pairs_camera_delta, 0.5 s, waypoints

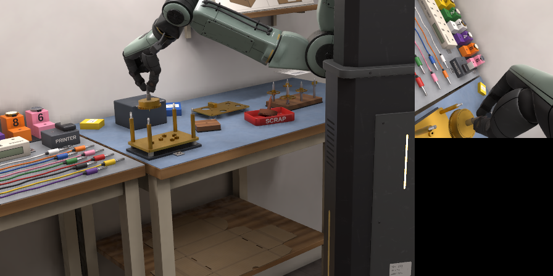R -152 -134 1609, 10 79 61, -85 -26 46, 0, tips 20 44 148, 23 65 150, 8 54 76, -14 51 67. Base. Camera 510, -4 -96 -29

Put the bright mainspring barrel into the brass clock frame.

position x=+4 y=+56 z=+16 rotation rx=+0.9 ry=-0.6 rz=+1.7 thumb thumb_x=+2 thumb_y=+15 thumb_z=-5 index index_x=+2 index_y=-14 index_z=-5 middle middle_x=+0 middle_y=-1 middle_z=+1 ring ring_x=+0 ring_y=-1 ring_z=+1 | base forward=+0 left=+0 turn_left=+0.0
